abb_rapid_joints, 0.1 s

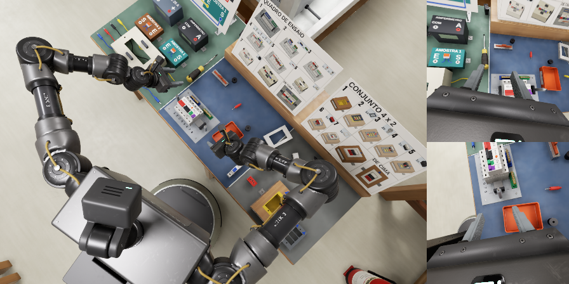R joints 90 18 -124 113 -22 -20 -84, 449 11 991, 15 56 -81, 97 -25 0, 61. L joints 90 60 -116 119 -23 -31 -75, 564 286 1059, 64 -30 -71, -43 -90 0, 58. Torso joints 881. Base. Camera 218 -131 2184, 17 12 -98, 55 -83 0
T_ROB_R: MoveAbsJ [89.6,17.6,-123.7,113.2,-22.2,-20.4,-84.2], vmax, fine, tool0;
T_ROB_R: g_MoveTo 61.2;
T_ROB_L: MoveAbsJ [90.3,59.9,-115.7,119.3,-22.9,-30.6,-75.4], vmax, fine, tool0;
T_ROB_L: g_MoveTo 57.7;
Set_torso [881.1];
Set_base [0.0,0.0,0.0];

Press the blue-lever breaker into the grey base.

T_ROB_R: MoveAbsJ [88.6,27.9,-125.0,120.5,-18.9,-22.0,-91.9], vmax, fine, tool0;
T_ROB_R: g_MoveTo 64.2;
T_ROB_L: MoveAbsJ [90.2,59.9,-115.7,119.3,-22.9,-30.7,-75.4], vmax, fine, tool0;
